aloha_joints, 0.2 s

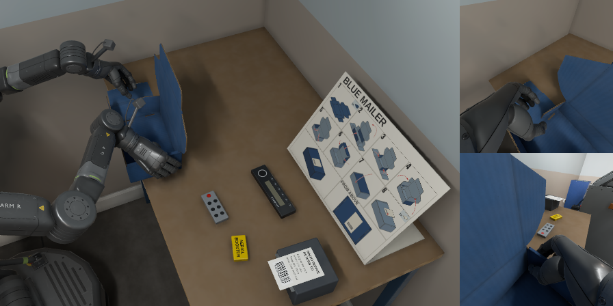R joints 51 17 -69 74 2 -99 145, 591 -185 895, 55 -3 -84, 7 -99 8, 3, tips 19 41 123, 21 61 126, 4 56 125, -13 50 121, -28 54 109. L joints 44 11 -36 83 10 -84 99, 613 89 963, 28 -50 -82, -61 -76 25, 41, tips 15 -20 124, 21 -74 125, 4 -76 125, -12 -75 122, -28 -77 109. Torso joints 386. Base. Camera 243 -923 1941, 38 50 -78, 80 -60 0
[0.760, 0.190, -0.628, 1.442, 0.179, -1.470, 1.720, 0.42, 0.015, -0.020, 0.124, 0.021, -0.074, 0.125, 0.004, -0.076, 0.125, -0.012, -0.075, 0.122, -0.028, -0.077, 0.109, 0.893, 0.301, -1.201, 1.300, 0.042, -1.721, 2.531, 0.03, 0.019, 0.041, 0.123, 0.021, 0.061, 0.126, 0.004, 0.056, 0.125, -0.013, 0.050, 0.121, -0.028, 0.054, 0.109, 0.386, 0.000, 0.000, 0.000]

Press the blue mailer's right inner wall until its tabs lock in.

[0.765, 0.130, -0.613, 1.409, 0.117, -1.526, 1.848, 0.40, 0.015, -0.023, 0.123, 0.021, -0.072, 0.125, 0.004, -0.074, 0.125, -0.012, -0.073, 0.122, -0.028, -0.075, 0.109, 0.890, 0.301, -1.201, 1.298, 0.045, -1.716, 2.531, 0.00, 0.014, 0.057, 0.116, 0.020, 0.051, 0.123, 0.005, 0.050, 0.123, -0.012, 0.049, 0.120, -0.028, 0.054, 0.109, 0.386, 0.000, 0.000, 0.000]
